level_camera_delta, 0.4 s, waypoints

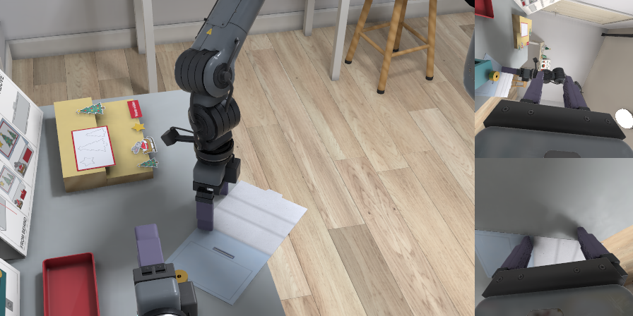R -28 898 912, -1 100 -2, 26 2 97, 89. L -104 670 601, -22 0 98, 0 -100 0, 41. Camera 911, 1 65 76, 100 -2 0

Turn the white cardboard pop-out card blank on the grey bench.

R503498498500496499501 L501500500
